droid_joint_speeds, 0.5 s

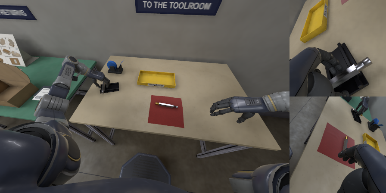R joints 85 65 -62 97 107 -105 -64, 357 -335 150, 1 6 -100, 18 98 6, 96, tips 15 -12 123, 21 106 124, 4 106 125, -13 107 122, -28 104 102. L joints 48 69 -53 33 89 -93 -93, 563 399 31, 1 -5 -100, -30 95 -5, 42, tips 15 -18 125, 24 -75 125, 6 -75 126, -10 -40 66, -21 -39 59. Torso joints 595. Base. Head 9 53. Camera 107 11 569, 60 9 -80, 15 -99 0

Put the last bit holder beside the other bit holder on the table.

[0.00, 0.00, 0.00, 0.00, 0.00, 0.00, 0.00, 0.00, 0.000, 0.000, 0.000, 0.000, 0.000, 0.000, 0.000, 0.000, 0.000, 0.000, 0.000, 0.000, 0.000, 0.000, 0.000, 0.00, 0.00, 0.00, 0.00, 0.00, 0.00, 0.00, 0.67, 0.000, -0.012, 0.000, 0.000, 0.007, 0.000, 0.000, 0.012, 0.000, 0.000, 0.000, 0.000, 0.000, 0.000, 0.000, 0.000, 0.000, 0.000, 0.000, 0.00, 0.00]
